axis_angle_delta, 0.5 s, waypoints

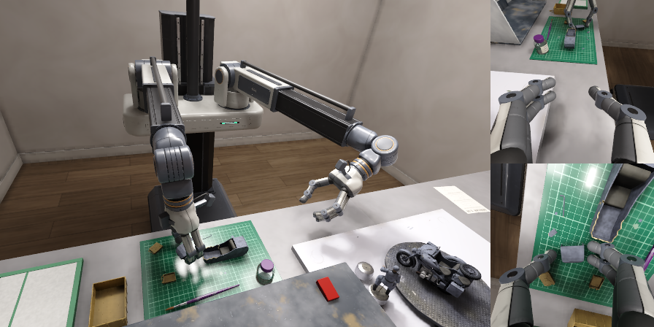R 719 -168 23, -3 8 -100, 94 34 0, 46, tips 0 -33 145, 12 31 147, -12 31 147. L 728 170 88, 4 -80 -60, -100 -4 -1, 50, tips 0 34 146, 12 -33 147, -12 -33 147. Camera 1161 -237 545, -78 35 -53, 35 93 10

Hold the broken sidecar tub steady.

right position: 0.0 0.1 0.0; gripper: 3.0; thumb: 0.0 0.9 0.0; index: 0.0 -0.8 0.0; middle: 0.0 -0.8 0.0
left position: 0.0 0.0 0.0; gripper: 5.0; thumb: 0.0 0.0 0.0; index: 0.0 -0.1 0.0; middle: 0.0 -0.1 0.0
